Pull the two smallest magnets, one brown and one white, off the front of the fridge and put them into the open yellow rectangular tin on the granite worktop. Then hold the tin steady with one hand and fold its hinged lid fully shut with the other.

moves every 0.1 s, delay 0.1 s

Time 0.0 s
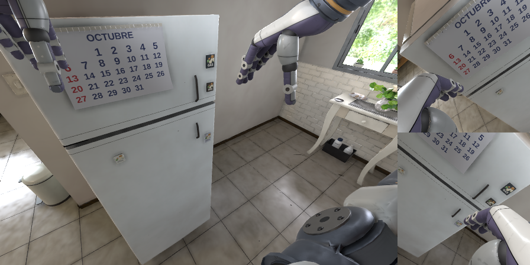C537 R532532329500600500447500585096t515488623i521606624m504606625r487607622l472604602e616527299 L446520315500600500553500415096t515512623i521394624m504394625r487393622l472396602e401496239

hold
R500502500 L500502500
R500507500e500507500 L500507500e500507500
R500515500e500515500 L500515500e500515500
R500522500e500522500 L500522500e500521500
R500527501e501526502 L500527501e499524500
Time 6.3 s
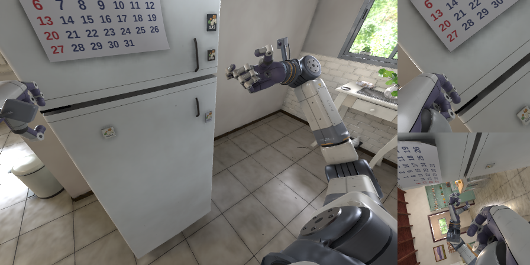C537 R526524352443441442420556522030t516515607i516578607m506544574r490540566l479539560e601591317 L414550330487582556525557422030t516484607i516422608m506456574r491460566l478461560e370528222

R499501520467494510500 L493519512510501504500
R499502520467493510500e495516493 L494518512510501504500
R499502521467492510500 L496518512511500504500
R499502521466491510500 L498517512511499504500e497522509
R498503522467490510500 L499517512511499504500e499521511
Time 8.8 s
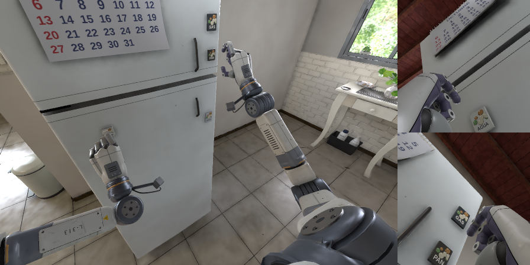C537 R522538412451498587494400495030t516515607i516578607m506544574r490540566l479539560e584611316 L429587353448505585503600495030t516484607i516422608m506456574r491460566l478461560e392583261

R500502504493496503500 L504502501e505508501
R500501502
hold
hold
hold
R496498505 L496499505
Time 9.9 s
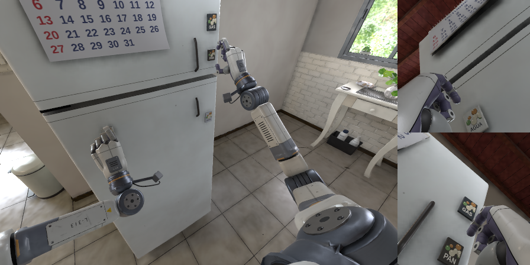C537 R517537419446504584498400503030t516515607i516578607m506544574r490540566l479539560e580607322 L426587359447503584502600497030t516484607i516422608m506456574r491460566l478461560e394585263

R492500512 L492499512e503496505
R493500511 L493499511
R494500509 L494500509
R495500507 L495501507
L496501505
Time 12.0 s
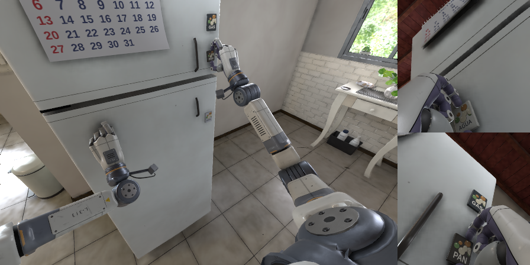C537 R513537425446504584498400503022t517520607i517570608m506544570r490540562l479539556e576604327 L422587366447503585502600497022t516479607i517429607m506456569r491460561l479461555e396584265

Rm500500497r500501497l500500498 Lm500500497l500500498
Lm500500497r500499497l500500498
Rm500500497r500501497l500501498
Lm500499497r500499498l500499498
R500501500 L500501501
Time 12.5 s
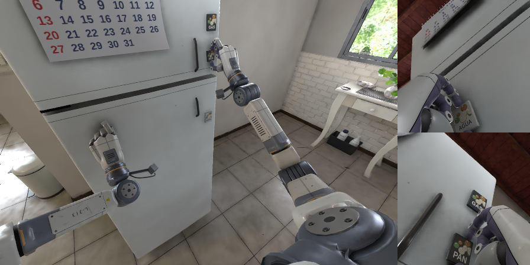C537 R513537425446503584498400503022t517520607i517570608m506544565r490540558l479540553e576604327 L422586366447503585502600497022t516479607i517429607m506456565r491459558l479461553e396584265

R501501498m500501498r500501499l500501499 L501500498
R504500495 L504500494r499498499l500499499
R507499490 L507500489
R507497483499500499500t499508497r499501499l500501499 L507497486497499500500e494496496
R504493477496498497500 L505493483492499501500e487488493
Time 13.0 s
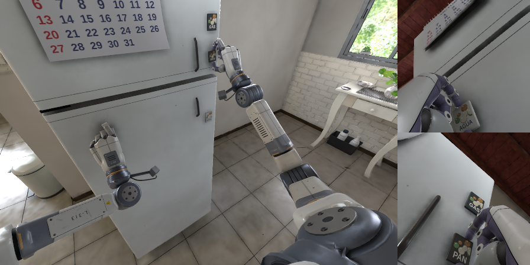C537 R515537422446504584498400503022t517520607i517570608m506545563r490541557l478541552e578606325 L424587362447504584502600497022t517479607i517429607m506455563r490458556l478459551e395585264

R495487471493497494500e494508496 L501487482487499501500
R486480465491496493500 L496484481484499501500
R478476462491496492500 L492479481482498501500
R473475462491496492500 L489476479481498502500
R472474463491496493500 L487472478481499502500
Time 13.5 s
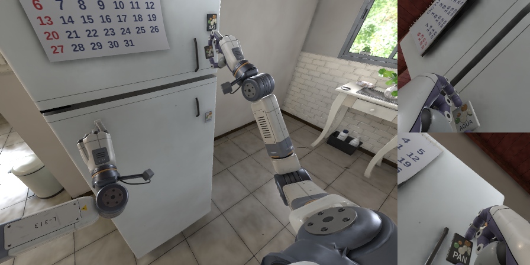C537 R509530406443521580486402516022t517520607i517570608m506545563r490542556l478542551e573609324 L422580353444524579500596471022t517479607i517429607m506455563r490457556l478459551e386576258

R472474463491496493500 L485469477482499501500e478466477
R473476466492496493500 L483467476482499501500e478462474
R477479470493496494500 L482467475482499501500e481460474
R483485477494497495500 L482467475481499502500
R489489485496498497500 L481465475481498502500
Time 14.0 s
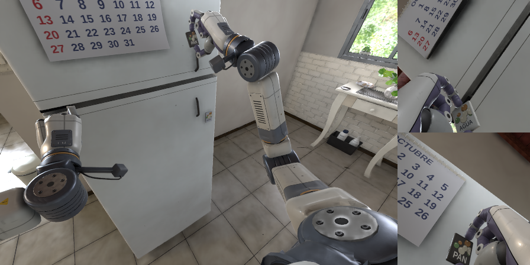C537 R495518388441538572475407528022t517520607i517570608m506545563r490542556l478542551e564598335 L414564340442546567498582442022t517479607i517429607m506455563r490457556l478459551e375559245

R494495492498499498500 L481465475481498501500
R498498497 L481466476482498501500
L483470477483499501500e496467473
L486475480485499501500
L490481485488499500500
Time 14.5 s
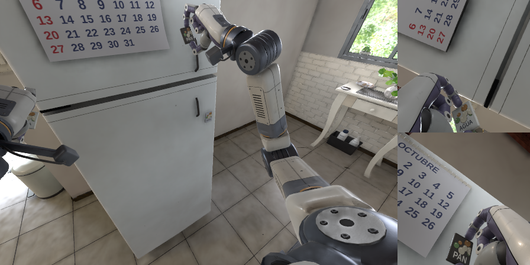C537 R493516385442541570472409530022t517520607i517570608m506545563r490542556l478542551e563594338 L404548327438562549497560420022t517479607i517429607m506455563r490457556l478459551e370541231

L493487491491499500500
L496493496495499500500
hold
hold
hold
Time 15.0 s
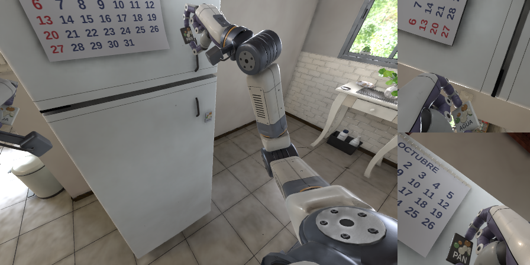C537 R493516385441541570472409530022t517520607i517570608m506545563r490542556l478542551e563594338 L401543323437566541498551414022t517479607i517429607m506455563r490457556l478459551e370535227

B500498498
B500493492
L501500500 B500486484
B500478476
B501470468
B502463460
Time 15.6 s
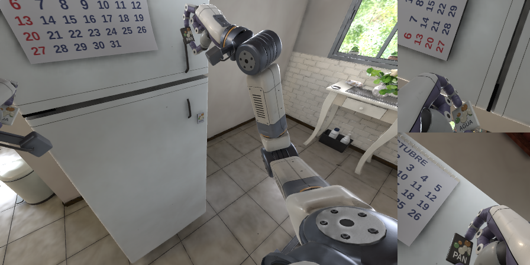C537 R493516385442541570472409530022t517520607i517570608m506545563r490542556l478542551e563594339 L402544323438567541498551414022t517479607i517429607m506455563r490457556l478459551e371535227

B502456452
B504450446
B508446442
B512440437
B515437434
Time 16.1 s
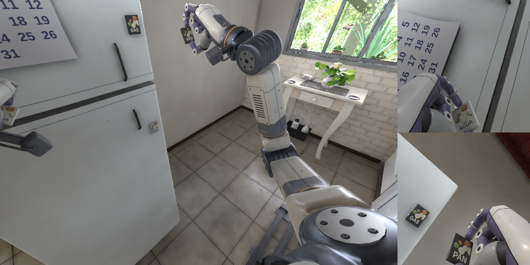C537 R493516385442541570472409530022t517520607i517570608m506545563r490542556l478542551e563594339 L401543323438566541498551414022t517479607i517429607m506455563r490457556l478459551e370535227

B518435431
B522434429
B526435429
Lt500490496l500499500 B529438429
B532442431
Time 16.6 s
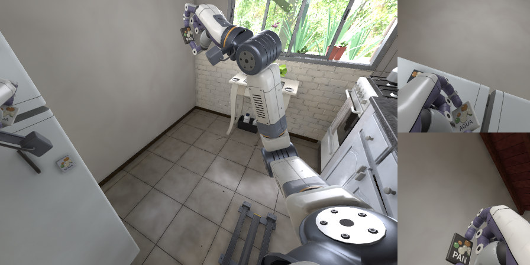C537 R493516385441541570472409530022t517520607i517570608m506545563r490542556l478542551e562594338 L401543323437566541498551414022t517479607i517429607m506455563r490457556l478459551e370535227

B534445433
B533450438
B533456442
B532463447
B530468453
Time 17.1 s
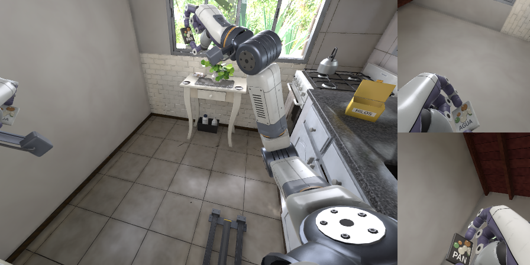C537 R493517385441541570472409530022t517520607i517570608m506545563r490542556l478542551e562594337 L401543323437566541498551414022t517479607i517429608m506455563r490457556l478458551e369535226

B526474460
B522479467
B517485475
B511490483
B505496491
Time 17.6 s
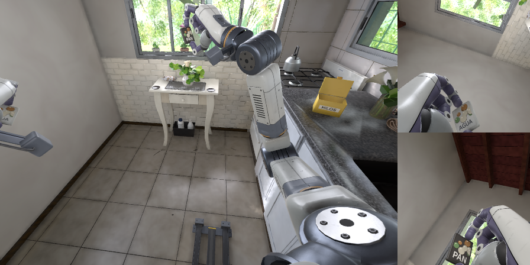C537 R493517385441541570472409530022t517520607i517570608m506545563r490542556l478542551e562594337 L401544323437566541498551414022t517479607i517429608m506455563r490457556l478458551e369535226

B502499496
B501499495
Rt498508497r500501500 B502498490
B503497484
B505496478
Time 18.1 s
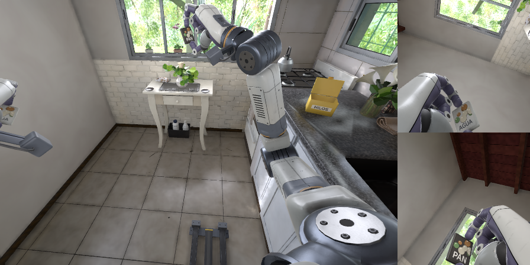C537 R493516385442541570472409530022t516520607i517570608m506545563r490542556l478542551e563594339 L401543323438566541498551414022t517479607i517429608m506455563r490457556l478458551e370535227

B507496473
B508495468
B509493463
B512492458
B514492453
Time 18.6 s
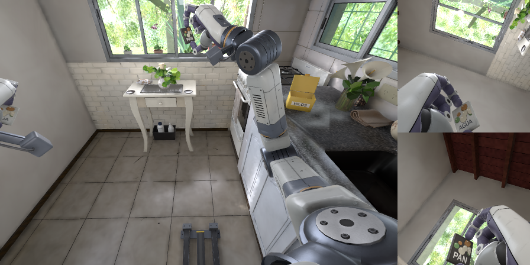C537 R493516385442541570472409530022t516520607i517571608m506545563r490543556l478542551e563594339 L402544323438566541498551414022t517479607i517429608m506455563r490457556l478458551e370535227

B515492448
B517491444
B520491441
B523491437
B526491434
